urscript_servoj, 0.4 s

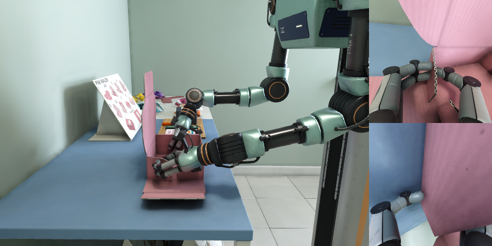R joints -2 -2 90 32 -66 -104, 494 -110 15, 39 50 -78, -21 87 45, 19, tips 0 -20 124, 12 22 129, -12 11 128. L joints -14 -7 91 62 -22 23, 520 115 55, 87 -35 -35, -32 -94 13, 0, tips 0 10 130, 12 -4 128, -12 -7 131. Torso joints 787. Base. Camera 435 871 373, 1 -97 -24, -100 -1 0
servoj([-0.0329, -0.0273, 1.5727, 0.5503, -1.1457, -1.8146]) # right
rq_move(216) # right
set_thumb([0.000, -0.020, 0.124]) # right
set_index([0.012, 0.022, 0.129]) # right
set_middle([-0.012, 0.011, 0.128]) # right
servoj([-0.2530, -0.1239, 1.5826, 1.0792, -0.3862, 0.3941]) # left
rq_move(255) # left
set_thumb([0.000, 0.010, 0.130]) # left
set_index([0.012, -0.004, 0.128]) # left
set_middle([-0.012, -0.007, 0.131]) # left
set_torso([0.787])
set_base([0.000, 0.000, 0.0000])

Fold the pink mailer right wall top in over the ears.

servoj([-0.0221, -0.0073, 1.5803, 0.5691, -1.2062, -1.7977]) # right
rq_move(182) # right
set_thumb([0.000, -0.028, 0.128]) # right
set_index([0.012, 0.029, 0.130]) # right
set_middle([-0.012, 0.024, 0.130]) # right
servoj([-0.2528, -0.1214, 1.5835, 1.0965, -0.3928, 0.3846]) # left
set_thumb([0.000, -0.008, 0.117]) # left
set_index([0.012, 0.011, 0.118]) # left
set_middle([-0.012, 0.010, 0.119]) # left
set_base([0.000, 0.000, -0.0005])
